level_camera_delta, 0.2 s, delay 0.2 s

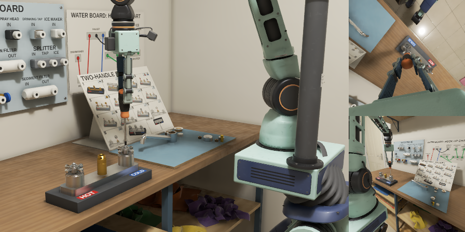R -139 212 1246, 1 100 0, 43 -1 -90, 31. Base. Camera 467, 0 21 98, 100 -1 0

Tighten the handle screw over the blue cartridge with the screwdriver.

R499495499500499500469 B500500500
